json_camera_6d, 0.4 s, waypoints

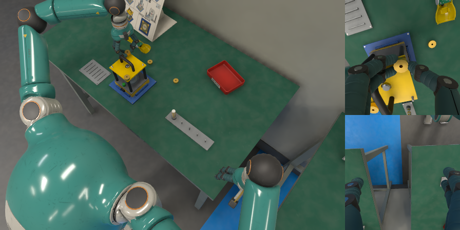R 202 223 739, 2 44 90, -76 -57 30, 126, tips 0 -75 146, 12 74 147, -12 74 147. L -192 -274 1061, 2 46 89, 87 -45 21, 15, tips 0 16 145, 12 -15 146, -12 -17 146. Base. Camera 968, -2 -46 -89
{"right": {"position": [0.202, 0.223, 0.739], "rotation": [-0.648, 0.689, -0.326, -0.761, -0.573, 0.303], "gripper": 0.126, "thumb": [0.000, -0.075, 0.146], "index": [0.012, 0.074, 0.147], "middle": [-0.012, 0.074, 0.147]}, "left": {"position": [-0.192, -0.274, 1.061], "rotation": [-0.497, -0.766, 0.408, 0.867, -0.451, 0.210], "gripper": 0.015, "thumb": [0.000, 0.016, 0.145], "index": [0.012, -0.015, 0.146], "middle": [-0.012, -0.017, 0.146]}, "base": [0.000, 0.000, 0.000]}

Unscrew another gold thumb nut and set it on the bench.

{"right": {"position": [0.202, 0.223, 0.740], "rotation": [-0.648, 0.689, -0.326, -0.761, -0.573, 0.303], "gripper": 0.126, "thumb": [0.000, -0.075, 0.146], "index": [0.012, 0.074, 0.147], "middle": [-0.012, 0.074, 0.147]}, "left": {"position": [-0.192, -0.273, 1.060], "rotation": [-0.064, -0.886, 0.458, 0.998, -0.067, 0.010], "gripper": 0.022, "thumb": [0.000, 0.019, 0.145], "index": [0.012, -0.018, 0.146], "middle": [-0.012, -0.019, 0.146]}, "base": [0.000, 0.000, 0.000]}
